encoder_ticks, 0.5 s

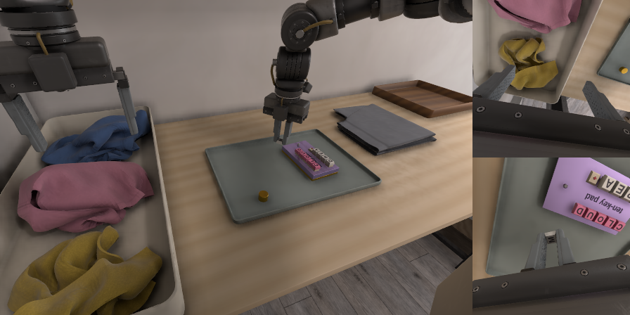R joints 107 57 -126 95 -67 8 25, 498 -477 75, 0 1 -100, -98 -20 0, 17. L joints 120 -11 -117 70 -70 39 150, 550 -35 252, 0 0 -100, -36 -93 0, 110. Torso joints 687. Camera 192 21 423, 56 -58 -59, -71 -70 1
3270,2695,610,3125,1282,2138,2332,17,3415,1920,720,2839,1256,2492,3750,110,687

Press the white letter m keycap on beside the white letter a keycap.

3302,2823,588,3150,1253,2107,1710,0,3414,1920,720,2839,1256,2491,3750,110,688
